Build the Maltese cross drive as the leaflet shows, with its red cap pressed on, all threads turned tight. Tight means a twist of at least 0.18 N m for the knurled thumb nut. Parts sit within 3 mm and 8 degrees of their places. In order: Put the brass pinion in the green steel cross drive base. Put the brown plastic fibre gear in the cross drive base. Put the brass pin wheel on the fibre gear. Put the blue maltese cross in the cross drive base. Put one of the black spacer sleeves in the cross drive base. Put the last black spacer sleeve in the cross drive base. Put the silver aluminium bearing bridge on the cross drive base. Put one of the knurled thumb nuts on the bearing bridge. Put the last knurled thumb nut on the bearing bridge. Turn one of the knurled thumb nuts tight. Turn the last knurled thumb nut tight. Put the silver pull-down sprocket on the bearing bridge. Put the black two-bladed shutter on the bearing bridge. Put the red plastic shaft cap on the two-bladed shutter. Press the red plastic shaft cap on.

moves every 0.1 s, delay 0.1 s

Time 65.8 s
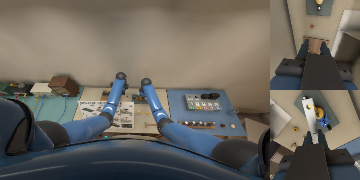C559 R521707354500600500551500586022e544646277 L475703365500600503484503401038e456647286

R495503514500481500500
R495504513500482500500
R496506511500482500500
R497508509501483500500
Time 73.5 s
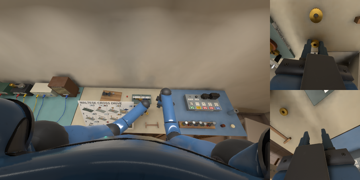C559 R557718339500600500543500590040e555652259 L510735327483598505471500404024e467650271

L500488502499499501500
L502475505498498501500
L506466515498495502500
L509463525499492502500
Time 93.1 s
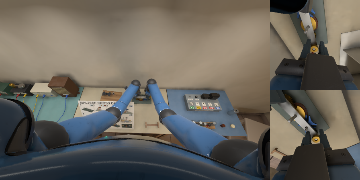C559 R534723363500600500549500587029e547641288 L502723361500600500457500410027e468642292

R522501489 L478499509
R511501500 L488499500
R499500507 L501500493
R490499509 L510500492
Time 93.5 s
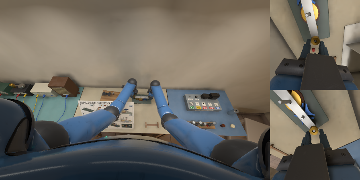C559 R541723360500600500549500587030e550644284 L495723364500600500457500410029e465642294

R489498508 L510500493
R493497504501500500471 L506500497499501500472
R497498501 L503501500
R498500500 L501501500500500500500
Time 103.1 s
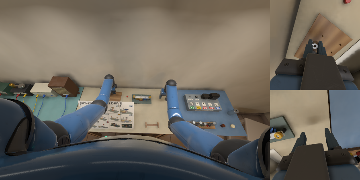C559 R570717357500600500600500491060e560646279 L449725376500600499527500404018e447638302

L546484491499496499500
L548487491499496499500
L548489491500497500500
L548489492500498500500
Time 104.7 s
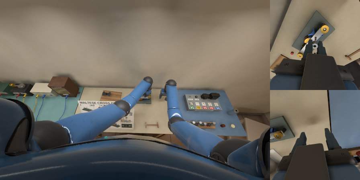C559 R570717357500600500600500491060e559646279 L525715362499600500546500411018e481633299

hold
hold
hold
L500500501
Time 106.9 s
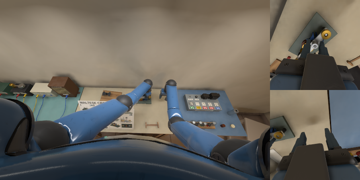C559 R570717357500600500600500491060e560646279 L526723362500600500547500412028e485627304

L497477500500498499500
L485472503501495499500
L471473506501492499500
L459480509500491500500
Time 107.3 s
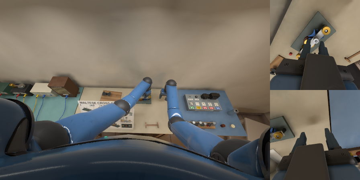C559 R570717357500600500600500491060e559646279 L523715363501600501550500413028e479634299

L452487511500492500500
L448493510500493500500
L448497508499493500500
L448500506499493501500
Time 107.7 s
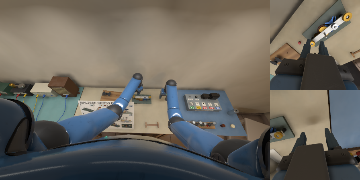C559 R570717357500600500600500491060e560646279 L503708367501600501560500420028e468640295

L448502504500494501500
L448504503500493501500
L448505504500493501500
L448505505500493501500
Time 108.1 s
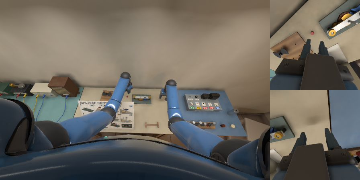C559 R570717357500600500600500491060e560646279 L480709369501600500568500427028e459644292

L448505505500493500500
L449505506500493500500
L449505506500493501500
L448506506500494501500
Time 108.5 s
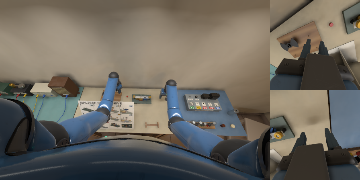C559 R570717357500600500600500491060e560646279 L460711371501600500575499434028e451644292

L449509506500494501500
L451513505500493500500
L456516505500492500500
L469517503500493501500
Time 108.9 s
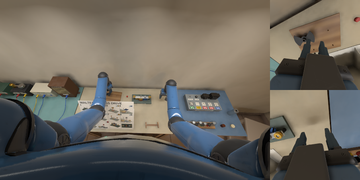C559 R570717357500600500600500491060e560646279 L435716375501600500582499443028e443642296

L484515502501495501500
L494509501501497501500
hold
L501499499500500500500
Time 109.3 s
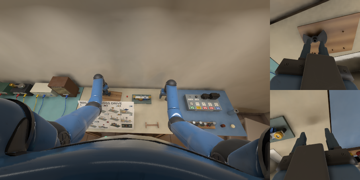C559 R570717357500600500600500491060e560646279 L426722375500600500586500449028e439639300

L501500499
hold
hold
R500499500 L500507500500499500500
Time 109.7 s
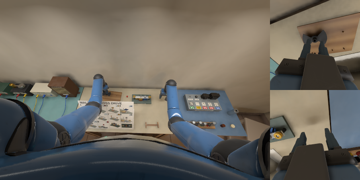C559 R570717357500600500600500491060e560646279 L426722376500600500586500449028e439639300

L500515500500498500500
L500515500
L500512501
L500507500
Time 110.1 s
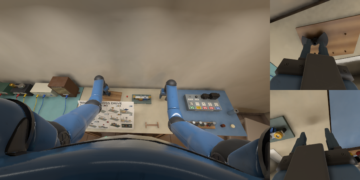C559 R570717357500600500600500491060e560646279 L426727376500600500587500451028e439638303

hold
hold
L500499500500500500472
hold
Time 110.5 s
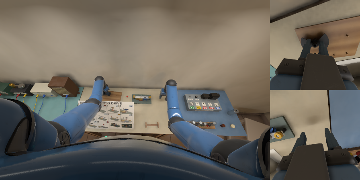C559 R570717357500600500600500491060e560646279 L426729376500600500587500451028e438637304

L500500500
hold
hold
hold
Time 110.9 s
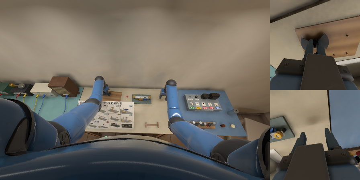C559 R570717357500600500600500491060e560646279 L426729376500600500587500451014e438637304

hold
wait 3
L501488500
L504475499
L517469497500499500500
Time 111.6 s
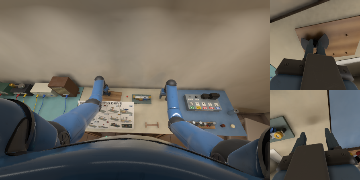C559 R570717357500600500600500491060e560646279 L426727376500600500587500451013e439638303

L532467494
L542470493500499500500
L547476493
L550480492499498500500
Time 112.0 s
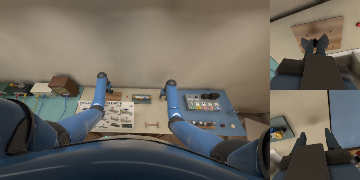C559 R570717357500600500600500491060e560646279 L438714374500600501588501452013e444643295

L551482492
L551485493500499499500
L551487492500499499500
L551488492500498500500
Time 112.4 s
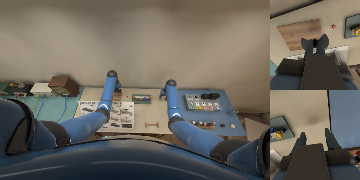C559 R570717357500600500600500491060e560646279 L460706371500600501589501454013e452645291

L551489492
L552491492500499499500
L552493493499498499500
L552496493
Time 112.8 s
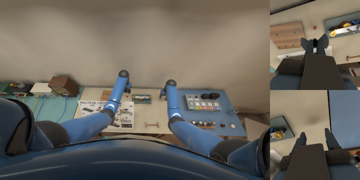C559 R570717357500600500600500491060e560646279 L483701367500600501590501456013e460645290

L552499492500499500500
L551504492
L547509493500499499500
L532513495500498499500
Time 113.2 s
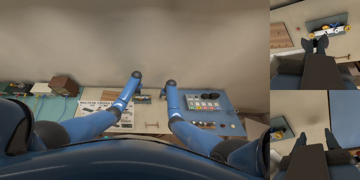C559 R570717357500600500600500491060e560646279 L506701363499600500591501458013e469641293

L516514497
L506509499
L501503500
hold
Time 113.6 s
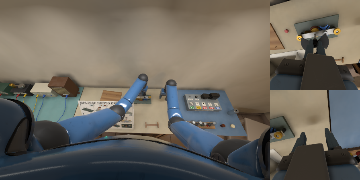C559 R570717357500600500600500491060e559646279 L515706362500600500591500460013e474639294

hold
L500501500500501500500
L500502501
L500503501
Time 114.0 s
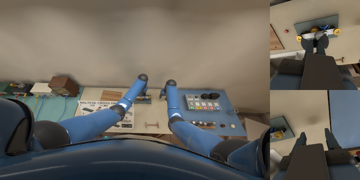C559 R570717357500600500600500491060e560646279 L515707362500600500591500459013e474639294

L500505501
L500506500
L500505499
L500503499
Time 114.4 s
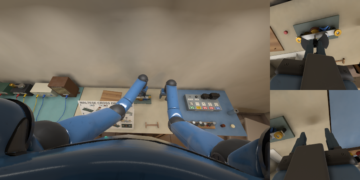C559 R570717357500600500600500491060e560646279 L515709362500600500591500459013e474639295

L500501500
hold
hold
L500509500
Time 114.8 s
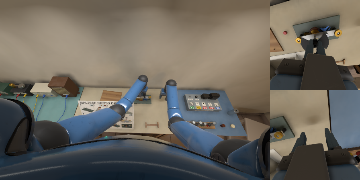C559 R570717357500600500600500491060e560646279 L515710362500600500591500459013e474638295

L500518500
L500519500
L500515500500500500511
L500508500
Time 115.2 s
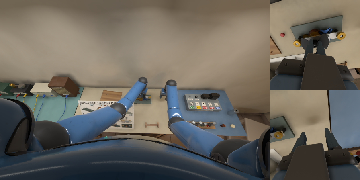C559 R570717357500600500600500491060e560646279 L515717362500600500591500459013e475637296

L500502500
hold
L500500500
hold
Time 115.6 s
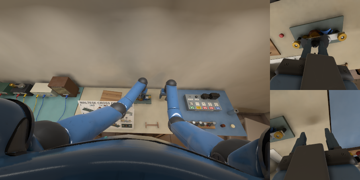C559 R570717357500600500600500491060e560646279 L515718363500600500591500459024e476637297

hold
hold
L500488499
L498478499
L489477502501497499500
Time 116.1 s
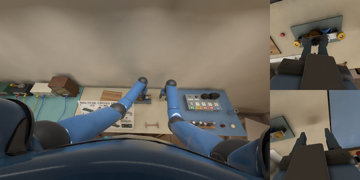C559 R570717357500600500600500491060e560646279 L515715362500600500591500459024e475637296

L478482504500493499504
L465493508500493500500
L454506511500495500500
L451515511500497500500
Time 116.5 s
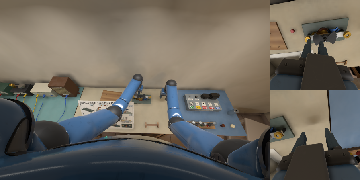C559 R570717357500600500600500491060e560646279 L504709365501600501594500466028e469641294

L453521510500498500500
L459527509500498501500
L466532507
L479528504500499501500
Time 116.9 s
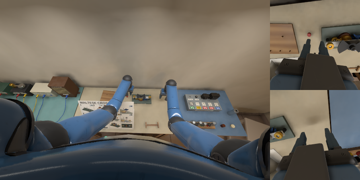C559 R570717357500600500600500491060e560646279 L484720369500600500595500470028e462642295

L490521502
L497511501
L499502500501499500500
hold
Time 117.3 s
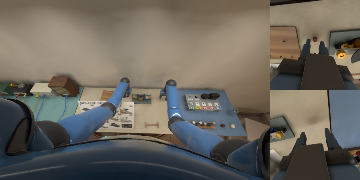C559 R570717357500600500600500491060e560646279 L480728370500600500596500471028e460640298

L500500499500500500500
hold
hold
hold
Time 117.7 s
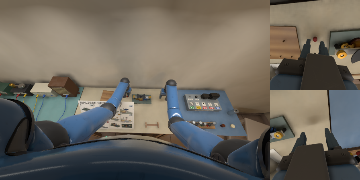C559 R570717357500600500600500491060e560646279 L480728370500600500596500471028e460640298

hold
L501508500
L501517500
L500519500
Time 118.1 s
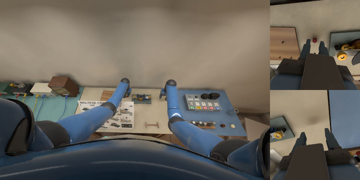C559 R570717357500600500600500491060e560646279 L480730370500600500596500471028e461639299

L500516500
L500509499
hold
hold
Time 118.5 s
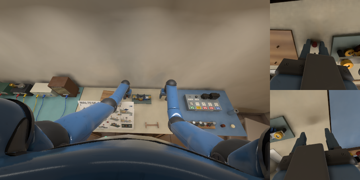C559 R570717357500600500600500491060e560646278 L480736370500600500596500471028e462636304

L500499500500500500471
hold
hold
hold
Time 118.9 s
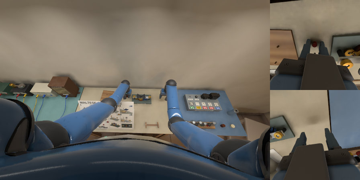C559 R570717357500600500600500491060e560646279 L480736370500600500596500471028e462636305

hold
hold
hold
hold
L500489500
